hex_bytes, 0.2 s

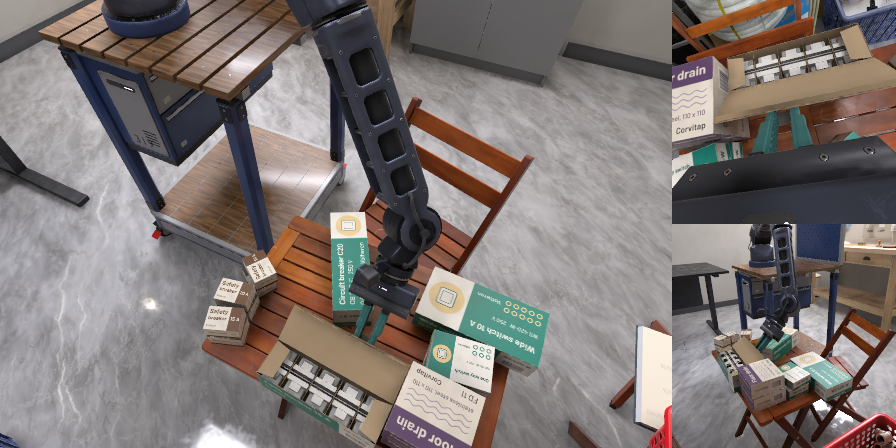R 54 705 282, -34 72 -61, -87 0 49, 17. Camera 1331, 0 79 61, 100 0 0

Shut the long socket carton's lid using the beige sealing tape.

9997FC828800800800FFF
